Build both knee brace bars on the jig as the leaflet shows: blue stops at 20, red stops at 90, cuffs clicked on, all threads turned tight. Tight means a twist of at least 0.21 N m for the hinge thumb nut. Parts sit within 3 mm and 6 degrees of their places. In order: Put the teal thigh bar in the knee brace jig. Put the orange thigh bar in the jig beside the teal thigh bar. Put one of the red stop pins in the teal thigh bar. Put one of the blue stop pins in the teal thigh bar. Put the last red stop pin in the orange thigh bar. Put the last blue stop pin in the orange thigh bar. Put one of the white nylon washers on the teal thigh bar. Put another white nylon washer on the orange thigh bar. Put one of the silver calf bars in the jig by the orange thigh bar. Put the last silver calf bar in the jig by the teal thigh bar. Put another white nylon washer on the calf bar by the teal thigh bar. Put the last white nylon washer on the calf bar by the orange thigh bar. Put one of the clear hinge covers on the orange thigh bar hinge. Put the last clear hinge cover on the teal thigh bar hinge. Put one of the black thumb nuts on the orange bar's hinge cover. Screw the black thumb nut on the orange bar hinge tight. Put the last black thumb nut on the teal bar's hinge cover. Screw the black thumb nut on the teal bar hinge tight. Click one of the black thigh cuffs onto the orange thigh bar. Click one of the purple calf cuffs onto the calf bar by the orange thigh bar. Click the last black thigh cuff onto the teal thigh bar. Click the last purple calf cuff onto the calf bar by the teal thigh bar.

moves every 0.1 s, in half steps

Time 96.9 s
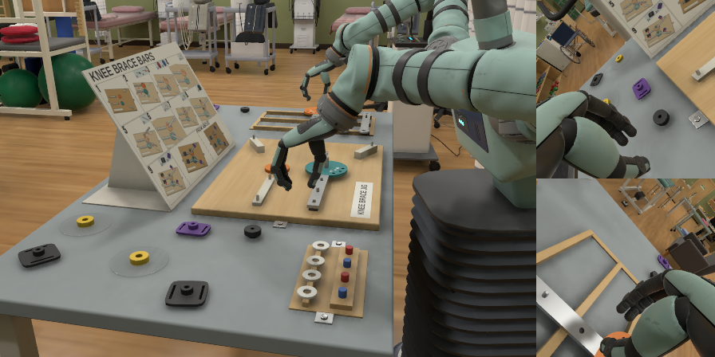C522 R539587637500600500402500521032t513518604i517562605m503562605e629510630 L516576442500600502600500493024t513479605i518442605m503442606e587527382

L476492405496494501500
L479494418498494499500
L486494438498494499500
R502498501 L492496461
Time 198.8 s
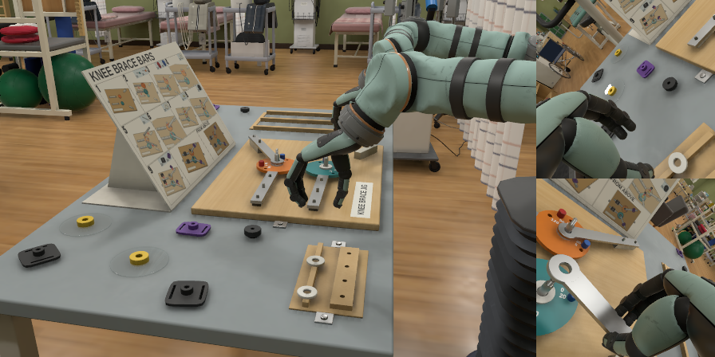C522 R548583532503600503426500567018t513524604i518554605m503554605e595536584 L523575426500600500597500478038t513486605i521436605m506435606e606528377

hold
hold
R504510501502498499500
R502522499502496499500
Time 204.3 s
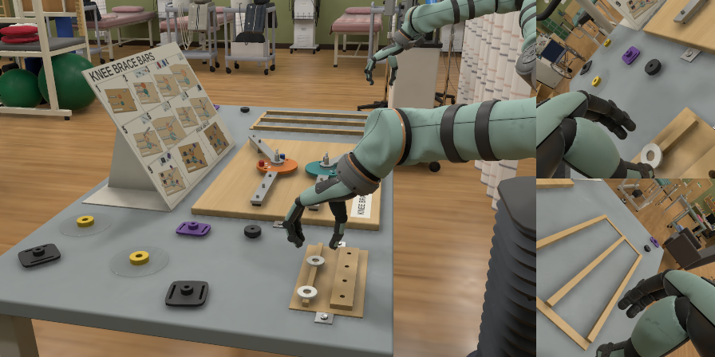C522 R587575636500600500403500523042t513512605i518567605m503567605e682515621 L522593427497600500598503478038t513486605i521436605m506435606e604532377

hold
hold
R502498499500498500500
hold
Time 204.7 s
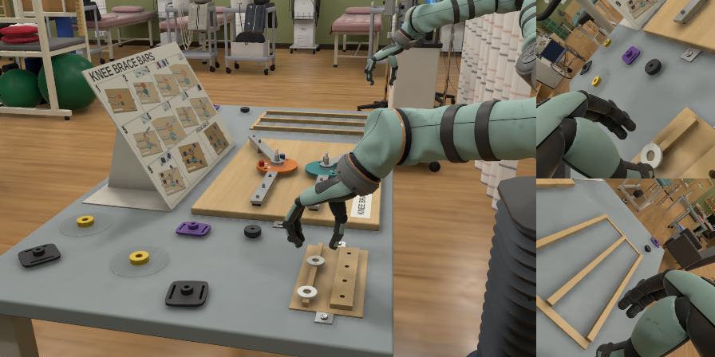C522 R587575636500600500402500522042t513512605i518567605m503567605e682515622 L522593427497600500598503478038t513486605i521436605m506435606e604532377

L502496499
hold
hold
L501514498
L501530498
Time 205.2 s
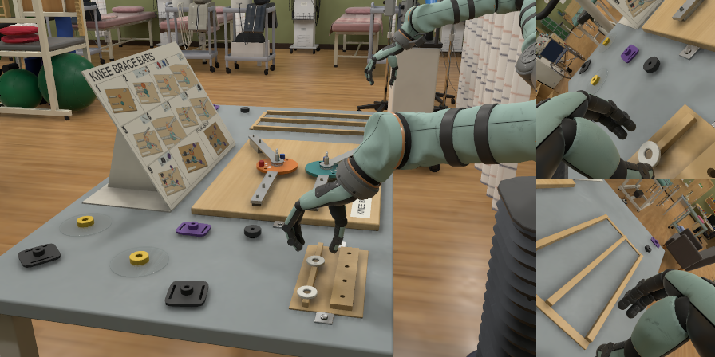C522 R587575636500600500402500522042t513512605i518567605m503567605e682515622 L522595427497600500598503478038t513486605i521436605m506435606e603533377

L502532499
L502526501
L502514499
L502502499
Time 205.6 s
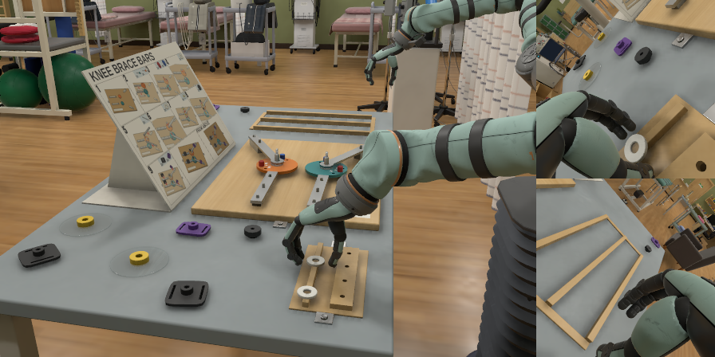C522 R587575636500600500402500522042t513512605i518567605m503567605e682515622 L522600426497600500598503478038t513486605i521436605m506435606e602534377

hold
Lt500496500i499503500m500503500
Lt500494500i499506500m500506500
hold
Lt500495500i500506500m500506500
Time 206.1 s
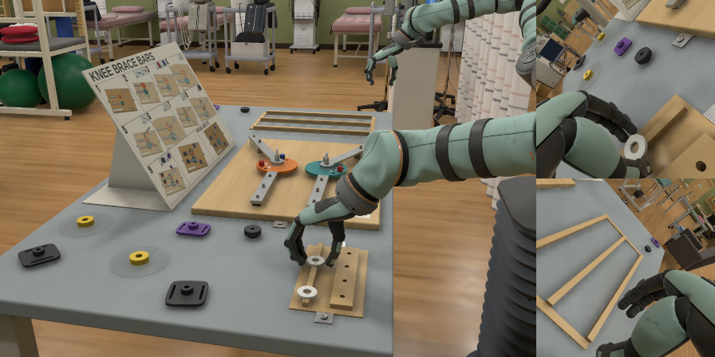C522 R587575636500600500402500522042t513512605i518567605m503567605e682515622 L522600427497600500598503478028t513481605i520441605m506440606e602534377

Lt500495500i500506500m500506500
Lt500495500i500506500m500506500
Lt500500499i500501500m500506500
Lt500495499i500502499m500502499
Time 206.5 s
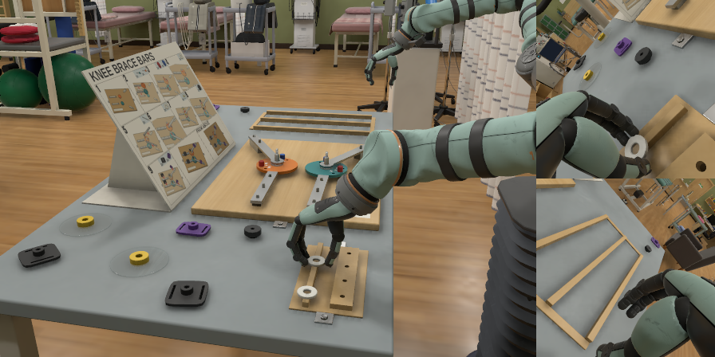C522 R587575636500600500402500522042t513512605i518567605m503567605e682515622 L522600427497600500598503478024t513481605i520444606m506445606e602534377

Lt501490498i500504499m500503498
Lt501487497i499505498
L502494501m499504498
L502472501i499506498m499505498
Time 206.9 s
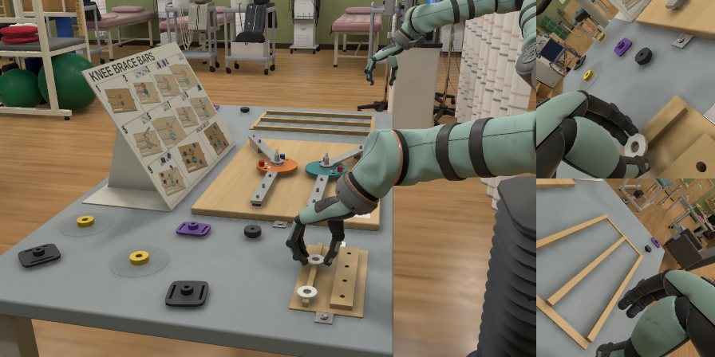C522 R587575636500600500402500522042t513512605i518567605m503567605e682515622 L522599427497600500598503478022t513478604i520444605m505444605e602534377

L501444502
L506424518t500491498m500504499
L509414537t500493498i499505499
L510428563e474488518
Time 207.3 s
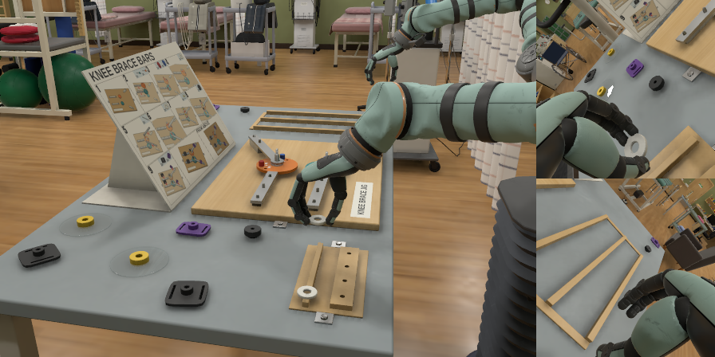C522 R587575636500600500402500522042t513512605i518567605m503567605e682515622 L523583433497600501598503478022t513479604i520444605m505444605e603531377

L514452587t501491498i499506499e455496529
L515476599501500498500t501490498e442504538
L516492604t501489498
L518496604
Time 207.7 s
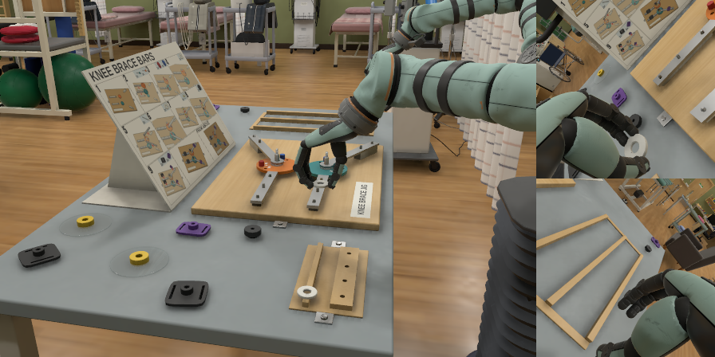C522 R587575636500600500402500522042t513512605i518567605m503567605e682515622 L526579455498600500598502479022t513479604i520444606m505445605e592531385

L518498604500500500500i499507498m500505498
L520500605
L519498607
L517498606501502498500
